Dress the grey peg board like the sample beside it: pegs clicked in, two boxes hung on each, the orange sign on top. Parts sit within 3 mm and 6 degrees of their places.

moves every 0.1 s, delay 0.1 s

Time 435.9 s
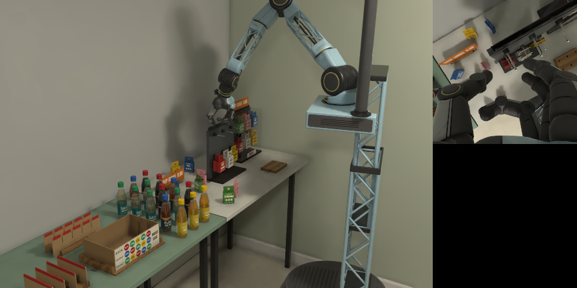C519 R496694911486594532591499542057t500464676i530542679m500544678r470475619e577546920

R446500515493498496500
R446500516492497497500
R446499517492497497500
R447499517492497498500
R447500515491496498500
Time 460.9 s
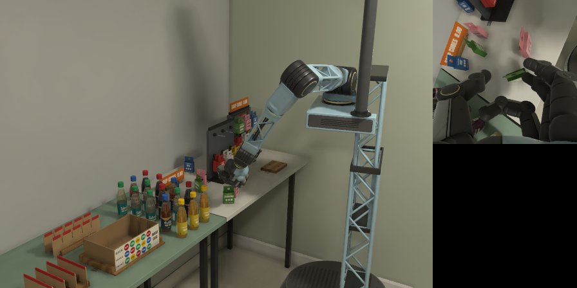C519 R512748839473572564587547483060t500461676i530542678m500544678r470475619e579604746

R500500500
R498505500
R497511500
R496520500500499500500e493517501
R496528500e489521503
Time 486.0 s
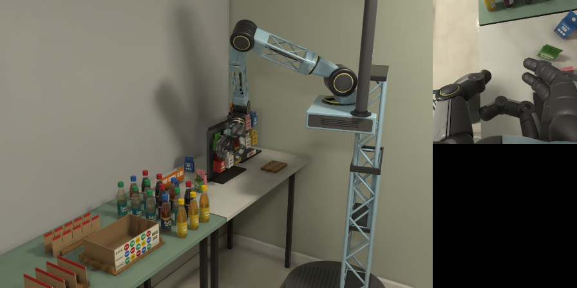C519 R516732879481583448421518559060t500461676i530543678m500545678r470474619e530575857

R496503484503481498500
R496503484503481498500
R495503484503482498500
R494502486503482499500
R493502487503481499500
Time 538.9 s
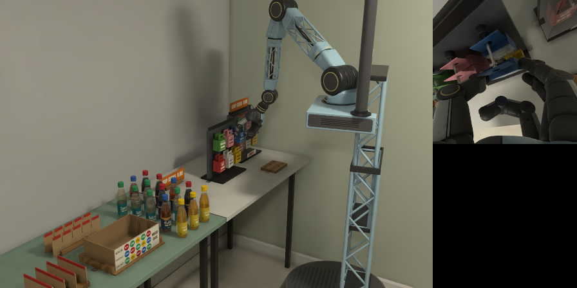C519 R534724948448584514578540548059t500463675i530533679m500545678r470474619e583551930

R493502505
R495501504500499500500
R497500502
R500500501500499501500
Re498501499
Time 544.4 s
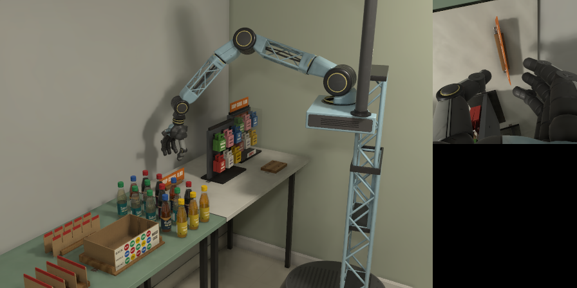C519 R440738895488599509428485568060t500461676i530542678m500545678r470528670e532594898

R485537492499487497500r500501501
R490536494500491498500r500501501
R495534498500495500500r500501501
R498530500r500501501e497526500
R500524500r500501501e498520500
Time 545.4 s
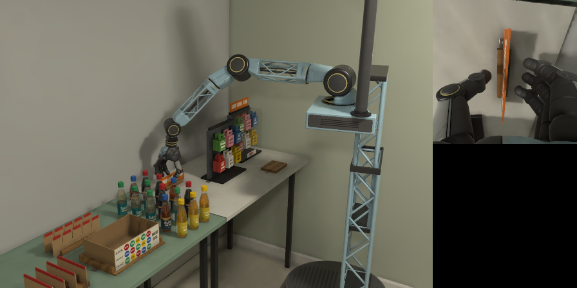C519 R434764893491599506417489554060t500461676i530542678m500545678r470532673e528619897

Rr500501501
Rt500506500i500496500m500495500r500498501
Rt500505501i500498501m500498501
Rt500505501i500496500m500496500r500498501
Rt500505500i500496500m500496500r500498501
Rt500506500i500496500m500495500r500498501
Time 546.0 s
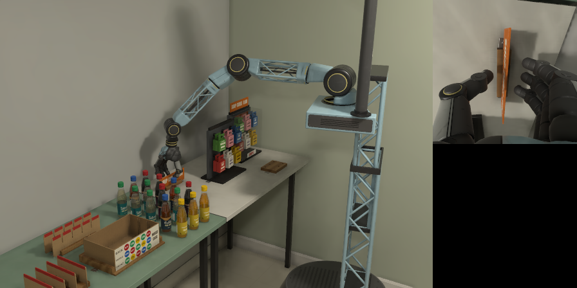C519 R434764893491599506417489554052t500466677i530539678m500541679r470531675e528619897

Rt500506500i500496500m500496500r500498501
Rt500506500i500496500m500496500r500498501
Rt500506500i500496500m500496500r500498501
Rt500507499i500496500m500496500r500498501
Rt500507499i500496500m500496500r500498501
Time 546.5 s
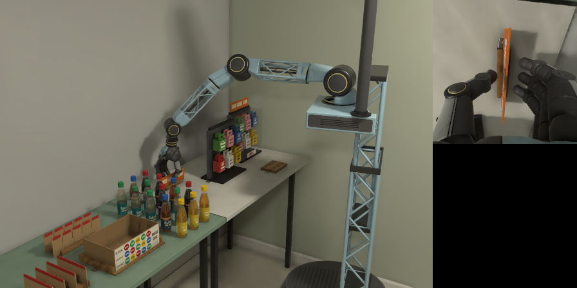C519 R434764893491599506417489554037t500475677i530533678m500535679r470528676e528619897

Rt500507499i500496500m500496500r500498501
Rt500507499i500496500m500496500r500498501
Rt500507499i500496500m500496500r500498501
Rt500506499i500496500m500496500r500497501
Rt500507498i500496499m500496499r500497500
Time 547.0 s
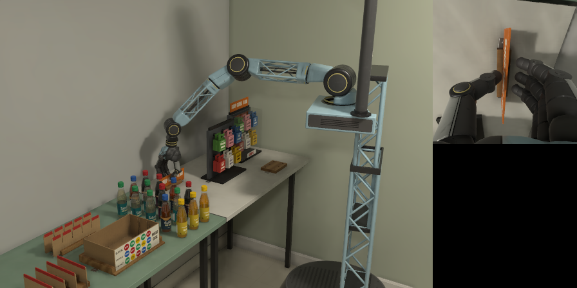C519 R434764893491599506417489554022t500484675i530527678m500529679r470526678e528619897

Rt500507498i500495499m500495499r500496500
Rt500506498r500496499
Rt500505499i500496500m500496500r500496499
Ri500496500m500496500r500496499
Ri500496500m500496500r500496500
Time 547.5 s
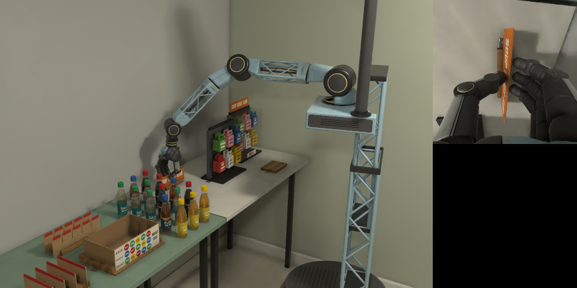C519 R434764893491599506417489554009t500492673i530522677m500524678r470521677e528619897

Rt500503499i500496499m500496499r500496500
Rt500503500i500495499m500496499r500496499
Rm500496499r500496499
Rt500502500i500496499m500496500r500495499
Ri500495499m500496499
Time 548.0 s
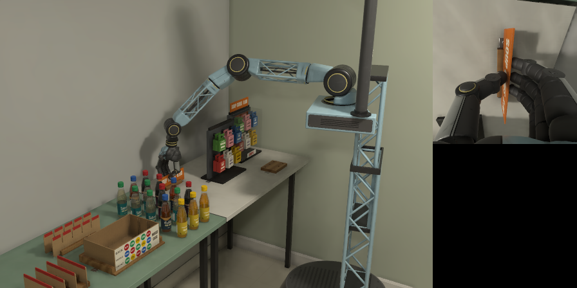C519 R434764892491599506417489554002t500493674i530516677m500517677r470516677e528619897

Rt500501498m500496499
Rm500495499r500496498
Rt500500498
Rt500502498
R500498500t500503498
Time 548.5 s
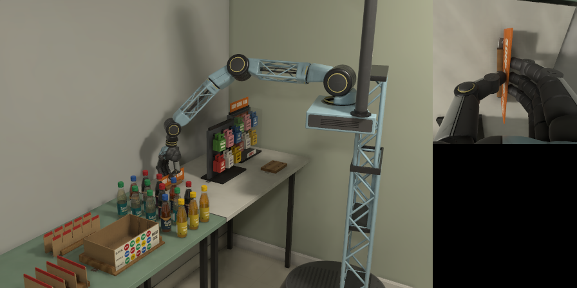C519 R434764893491599506417489554000t500491674i530514677m500514677r470514676e528619897

R500494500t500506498i500498499m500498499
R500485500t500505499
R500474500t500504500
R501463500
R502454501t500504499
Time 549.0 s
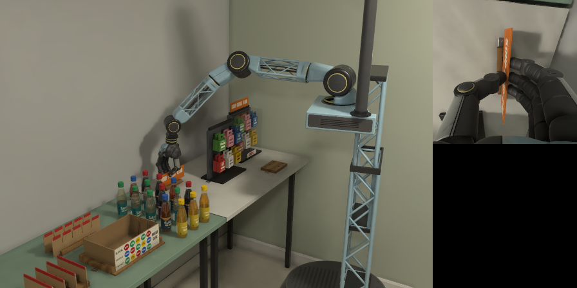C519 R434756893490599506417489554000t500491674i530514677m500514676r470514676e529610897

R506451505e511461511
R513454510
R522459516
R530464521
R535466524
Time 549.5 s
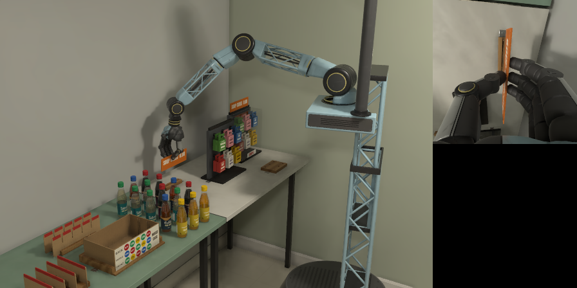C519 R441732897490599506417488554000t500491674i530514677m500514677r470514676e538587904

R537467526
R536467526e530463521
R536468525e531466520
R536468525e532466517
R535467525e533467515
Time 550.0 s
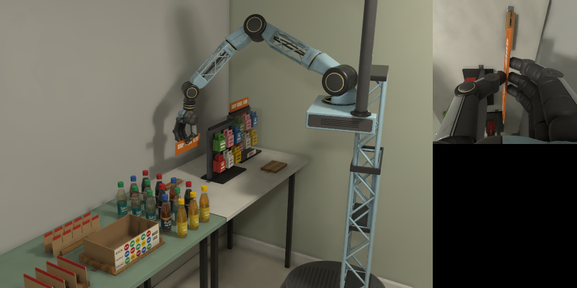C519 R461715911490599506417488554000t500491674i530514677m500514677r470514676e554566914

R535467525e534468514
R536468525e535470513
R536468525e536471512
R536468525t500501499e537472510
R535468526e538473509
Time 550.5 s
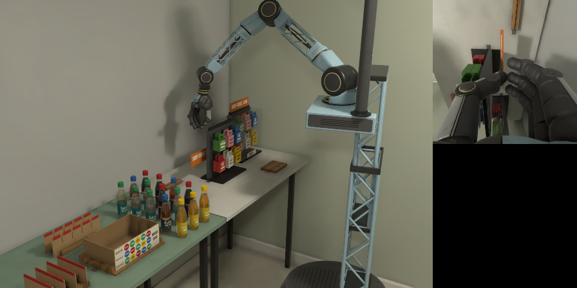C519 R480697923490599506417488554000t500493674i530512676m500513676r470512675e573548919

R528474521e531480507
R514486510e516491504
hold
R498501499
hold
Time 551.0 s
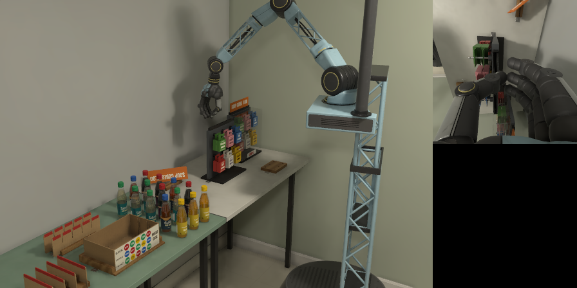C519 R489689930491599506417489554000t500492674i530512676m500513676r470512675e582543921

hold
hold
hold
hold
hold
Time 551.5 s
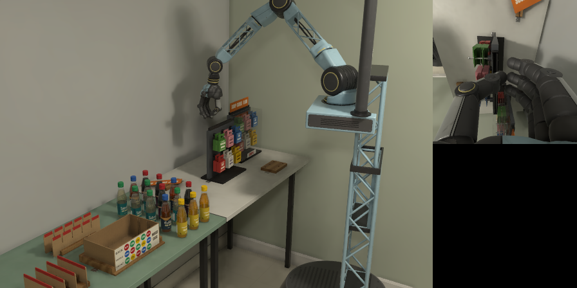C519 R489689930491599506417489554000t500492674i530512676m500513676r470512675e582543921

Rt500496500i500504501m500504501r500505502
Rt500497500i500503501r500504501
Rt500493502i500505502m500505501r500505502
Rt500493503i500505502m500505502r500505502
Rt500493503i500505502m500505502r500505502
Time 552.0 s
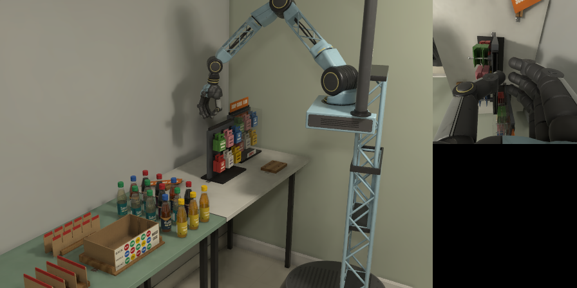C519 R489689930491599506417489554009t500487675i530517678m500518677r470517677e582543921

Rt500494502i500504501m500505502r500505501
Rt500495501i500504501m500504501r500504501
Rt500495500m500503500r500504501
Rt500495500i500503500m500503500r500504501
Rt500495500i500503500m500503500
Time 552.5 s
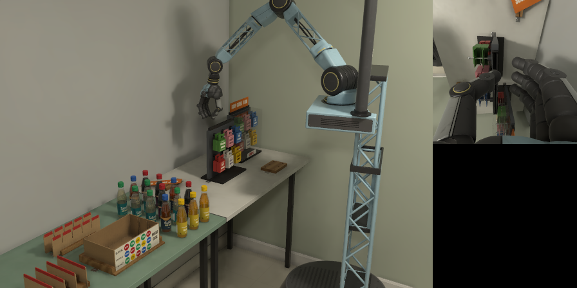C519 R489689930491599506417489554022t500479677i530522679m500524679r470523679e582543921

Rt500495501i500503500m500504501r500503500
Rt500494501i500504500m500504500r500503500
R500499499t500491501i500506501m500505500r500505500
R497496494t500491501i500506501m500505500r500506500
R492493488t500492500i500506501m500506500r500506500
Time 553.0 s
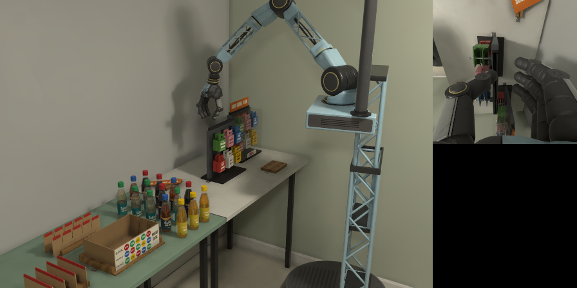C519 R489689930491599506417489554035t500471678i530528679m500529679r470528679e582543921

R486492482500497500500t500492500i500505500m500506500r500506500
R482493479500494500500t500492500i500505500m500506500r500506500
R481498482500490500500t500491500i500505500m500506500r500506500
R481504487500486499500t500491500i500505500m500506500r500506500
R481509491500483499500t500491499i500505500m500506500r500506500
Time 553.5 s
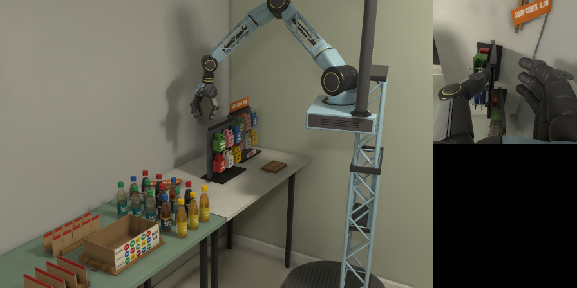C519 R480686920491599505410490542058t500458678i530536680m500539679r470538679e576545919

R480511492499481500500t500492499i500505500m500506500r500506500e489522514
R482512492499481499500t500492499i500505500m500506500r500506500e489524515
R482512493500481499500t500491499i500505500m500506500r500506500
R481511493500481500500t500491499i500505500m500506500r500506500
R481511493500481500500t500492499i500505499m500505499r500506500
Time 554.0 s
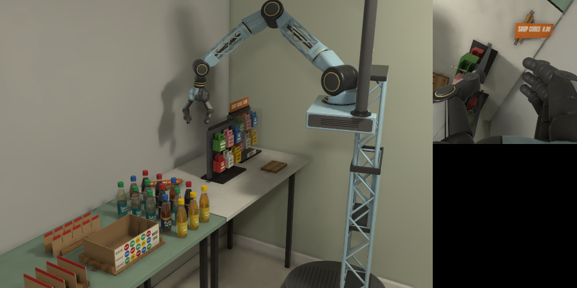C519 R469693916492600501401492508078t500446677i530543680m500547679r470547679e569557925

R482511493500481499500i500505499m500505499r500505499
R482512493500481499500i500505499m500505499r500505499
R482512493500481500500i500506500m500506500r500505499
R481511492500481500500i500506500m500505500r500505499e487525505
R482511492500481499500i500506499e486526503
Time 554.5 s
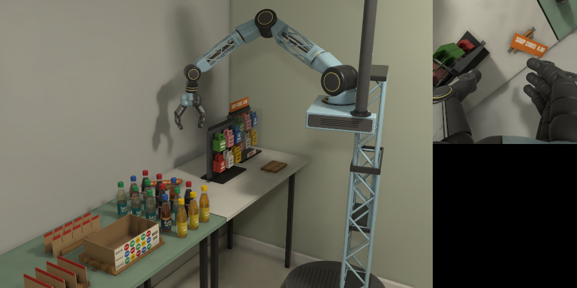C519 R460699912494600498404493473091t500442676i530551679m500555679r470554678e562570927

R481512493501481499500i500505499e486525501
R481512493501481500500i500504499r500501500e485523499
R482511492500481500500
R482511492500482500500
R481512493501482500500
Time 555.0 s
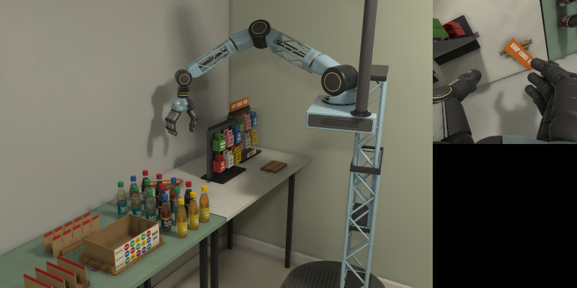C519 R450705908496600497419495441092t500441676i530557678m500556679r470556678e554583927

R481512493501481500500
R482511492501481500500
R482511492501481500500
R482511492501481500500
R482512492501481500500e486525491
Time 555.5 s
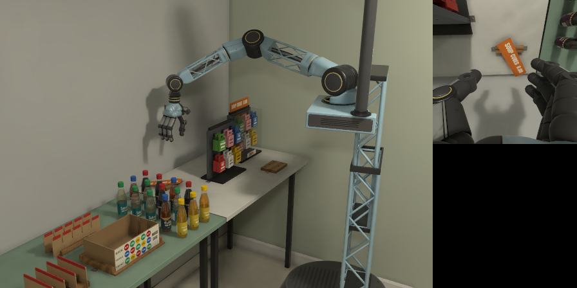C519 R440711905499600497445497416092t500441676i530557678m500556679r470556678e545595922

R481511493501481500500
R482512493501482500500
R482512492502482500500
R482511492502482500500
R483509493501483500500
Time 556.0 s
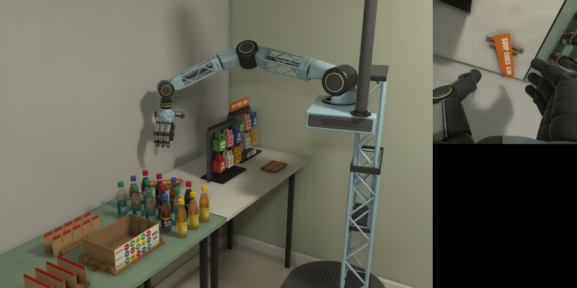C519 R430717901500600499477499403092t500441676i530557678m500556679r470556678e537608914

R488508495501487501500
R492505497501492501500
R497502499
R499500499500499500500
hold
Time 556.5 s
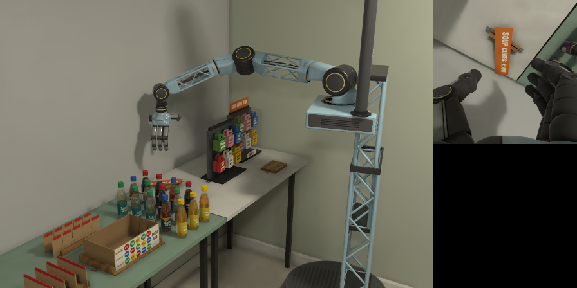C519 R426720899500600500491500400092t500441676i530557678m500556679r470556678e534612910

hold
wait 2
R500502500
R500507500e501509502
R500514500e501516502
R500521501e501519500
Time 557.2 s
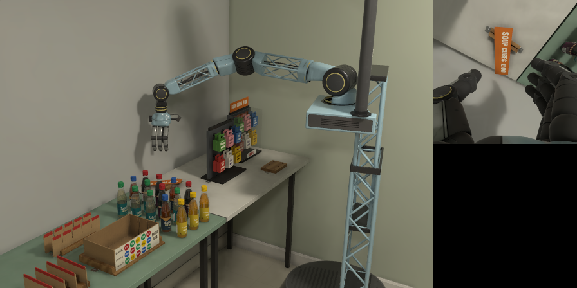C519 R426722899500600500491500400092t500441676i530557678m500556679r470556678e534616910

R500523500e500521499
R500523500e501522500
R500521500e501521500
R500521500e500522500
R500521500e501521500
